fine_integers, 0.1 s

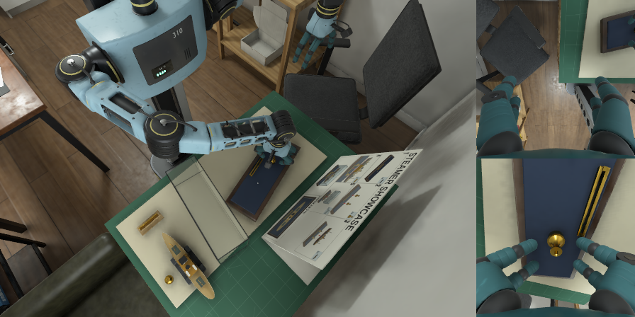R 491 98 869, -4 10 -99, -92 -39 0, 51, tips 19 -31 116, 19 36 121, -19 35 120, -19 -33 118. L 378 366 1084, 0 0 -100, 0 -100 0, 112, tips 19 66 131, 19 -66 131, -19 -66 131, -19 66 131. Base. Camera 702 -278 1687, -32 30 -90, 69 72 0
49097,9804,86919,-25656,17057,1365,5067,1857,-3107,11595,1857,3580,12093,-1857,3452,11972,-1857,-3294,11799,37802,36566,108372,31402,2,-24,11170,1856,6608,13105,1857,-6612,13102,-1857,-6612,13102,-1857,6609,13104,0,0,0

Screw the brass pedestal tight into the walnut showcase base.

48793,9667,85996,-27016,14984,1437,3460,1857,-2345,10932,1857,2536,11002,-1857,2471,10986,-1857,-2424,10920,37793,36587,108341,31407,3,-31,11170,1856,6608,13105,1857,-6612,13102,-1857,-6612,13102,-1857,6609,13104,2,9,0
